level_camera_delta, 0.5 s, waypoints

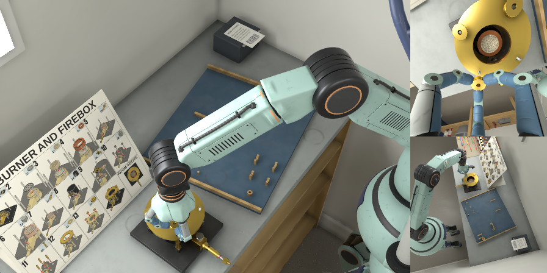R -73 1095 607, 0 100 0, 100 0 0, 19, tips 0 -19 132, 16 8 132, -15 8 132. Base. Camera 1229, 0 78 62, 100 0 0

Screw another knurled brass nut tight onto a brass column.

R502505500498500505485t500503499i494497497m505497497
